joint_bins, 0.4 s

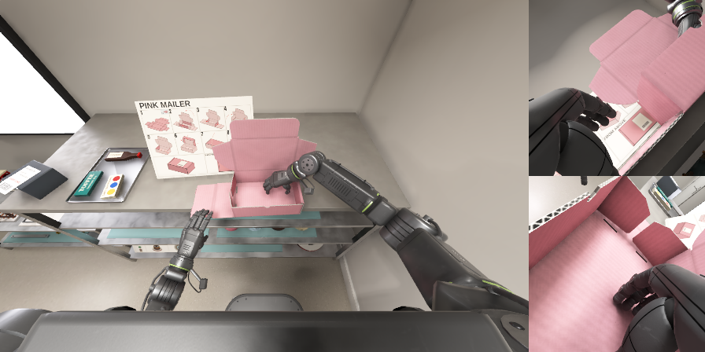R joints 42 28 -55 87 74 -64 -50, 502 -50 874, 8 1 -100, 5 100 1, 60, tips 12 3 104, 17 76 105, 3 75 105, -11 77 102, -23 77 91. L joints -40 14 -1 117 -13 19 17, 361 192 882, 82 -16 -56, -52 23 -82, 81, tips 13 10 103, 18 -89 104, 4 -89 105, -10 -90 102, -23 -88 86. Torso joints 788. Base. Head 0 52. Camera 123 0 1452, 62 0 -78, 0 -100 0

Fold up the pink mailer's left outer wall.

128 128 128 128 128 128 128 183 128 128 128 128 128 128 128 128 128 128 128 128 128 128 128 134 73 139 87 137 186 97 255 128 128 128 128 128 128 128 128 128 128 128 128 128 128 128 128 128 128 128 128 128
